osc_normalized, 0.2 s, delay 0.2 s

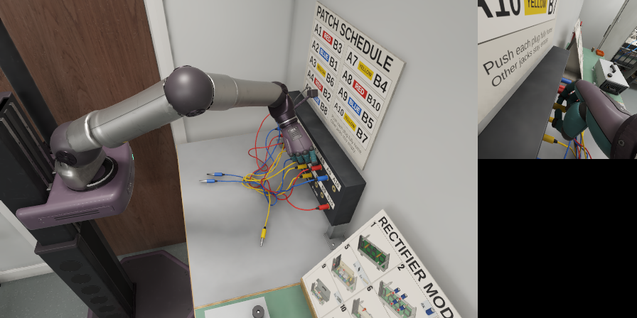R 704 -38 193, 40 -7 -91, -4 -100 6, 0, tips 15 37 105, 19 58 107, 7 45 62, -10 43 56, -22 42 51. Base. Camera 345 -642 836, 15 71 -69, 98 -22 -1

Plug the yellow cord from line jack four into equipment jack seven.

[-0.030, 0.004, 0.064, 0.000, 0.000, 0.000, 0.86, -0.005, -0.017, 0.011, -0.002, 0.014, -0.003, 0.000, 0.000, 0.000, 0.000, 0.000, 0.000, 0.000, 0.000, 0.000, 0.000, 0.000, 0.000]
